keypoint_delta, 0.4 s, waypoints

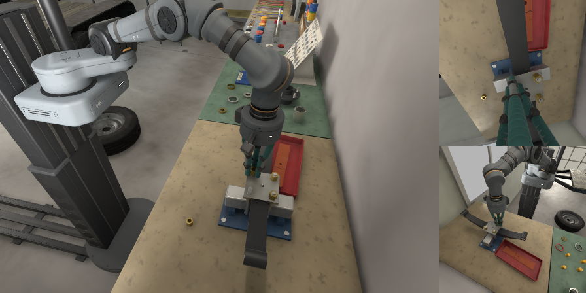R 105 505 449, 0 100 0, 96 0 28, 18. Base. Camera 669, 1 68 73, 100 -2 0

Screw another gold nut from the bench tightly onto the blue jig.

R500501500508500528492500472
